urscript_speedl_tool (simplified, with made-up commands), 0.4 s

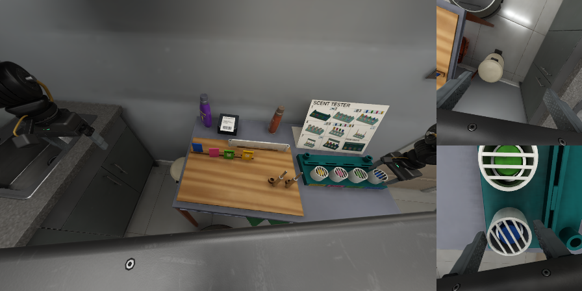R 757 641 278, 0 100 0, -16 0 99, 71. L -421 374 261, 0 100 0, -100 0 -3, 110. Base. Camera 712, 0 82 57, 100 0 0

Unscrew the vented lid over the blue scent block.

right: speedl(in_tool([0.000, 0.002, 0.005, 0.00, 0.01, 0.00]), a=5)
right: rq_move(213)
left: speedl(in_tool([0.000, 0.000, 0.000, 0.00, 0.00, 0.00]), a=5)
left: rq_move(0)
set_base([0.000, 0.000, 0.000])
